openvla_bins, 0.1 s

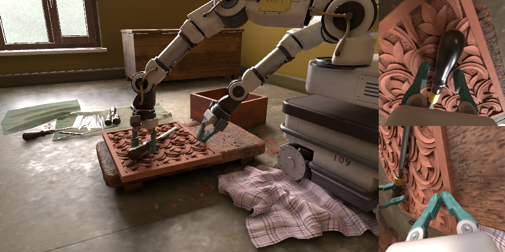R 42 39 903, -57 77 28, 75 35 57, 0. L -139 63 832, -5 97 22, -93 -12 35, 46. Camera 457, -1 -94 -35

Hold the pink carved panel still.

128 128 128 128 128 128 0 128 128 128 128 128 128 164
